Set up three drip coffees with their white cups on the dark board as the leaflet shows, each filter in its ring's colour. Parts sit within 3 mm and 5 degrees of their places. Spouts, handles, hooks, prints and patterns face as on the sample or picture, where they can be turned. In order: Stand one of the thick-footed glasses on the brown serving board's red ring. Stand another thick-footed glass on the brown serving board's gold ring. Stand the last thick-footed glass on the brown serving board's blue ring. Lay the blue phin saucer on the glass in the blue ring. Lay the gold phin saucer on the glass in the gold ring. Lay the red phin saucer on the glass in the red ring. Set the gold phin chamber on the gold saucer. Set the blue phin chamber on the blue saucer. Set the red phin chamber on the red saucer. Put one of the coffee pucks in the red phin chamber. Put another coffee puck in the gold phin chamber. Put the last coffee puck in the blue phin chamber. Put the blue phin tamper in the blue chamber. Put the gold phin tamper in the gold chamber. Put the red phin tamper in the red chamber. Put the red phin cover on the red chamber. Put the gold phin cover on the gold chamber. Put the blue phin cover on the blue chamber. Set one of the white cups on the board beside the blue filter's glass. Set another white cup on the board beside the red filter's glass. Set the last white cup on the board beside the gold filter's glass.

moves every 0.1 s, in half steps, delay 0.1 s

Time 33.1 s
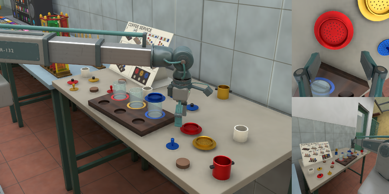C524 R530633504500600500471500404075e506574506

B500496500
B500484500
B500468500
B500454500
B500447501
B500449501
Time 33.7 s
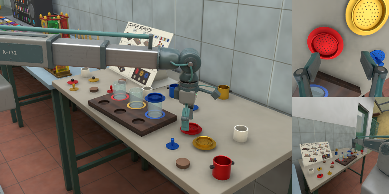C524 R537633495500600500471500404075e512574497

B500458500
B500474500
B500490500
hold
hold
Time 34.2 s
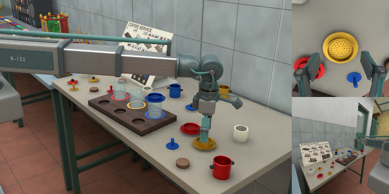C524 R548633480500600500471500404075e524574482

hold
hold
hold
R500512497
R501522496
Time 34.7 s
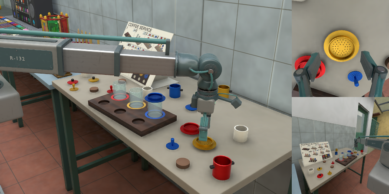C524 R548633481500600500471500404075e523574483

R503532494
R501532496
R501528499
R500522500500500500476
R500514500
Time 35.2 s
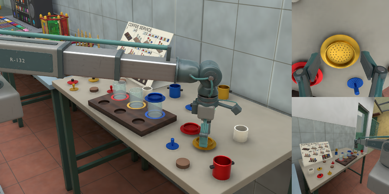C524 R548639480500600500471500404075e523579482

R500508500
hold
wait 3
R500502500500500500491
hold
hold
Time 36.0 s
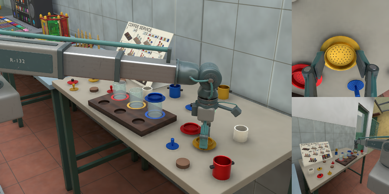C524 R548640480500600500471500404058e523581482

R500486500
R499468501
R492436509
R483412520
R468398539
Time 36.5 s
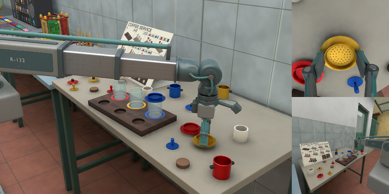C524 R548636480500600500471500404058e523577482

R451398556
R435408573
R425422586
R417438595
R414450600
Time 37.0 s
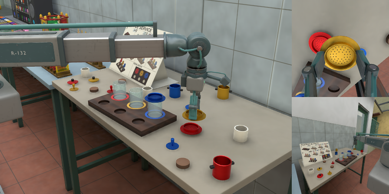C524 R538617491500600500471500404058e513560492

R411462603501500499500
R410470605
R407478605
R407484605
R407490608
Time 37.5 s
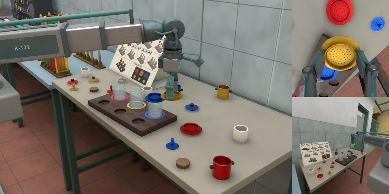C524 R521609512501600500471500404058e495554509

R407496608
R407502608
R407508605
R410516602
R415524596
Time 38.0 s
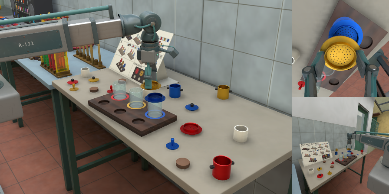C524 R502608533501600500471500404058e478553527

R435530576
R456530552
R476524527
hold
hold
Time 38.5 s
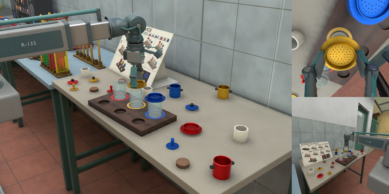C524 R490613548501600500471500404058e466558538

R499500501
hold
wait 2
R500508500
R500516500499500501500
R500522500
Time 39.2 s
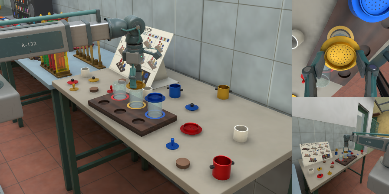C524 R489614548501600500471500404058e466558539

R500522500
R500518500
R500516500500500500511
hold
R500506500
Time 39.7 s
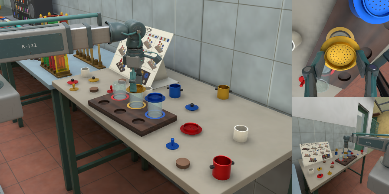C524 R489618548500600500471500404058e466561539

hold
hold
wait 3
R501486499
R508474494500500500506
R527462478
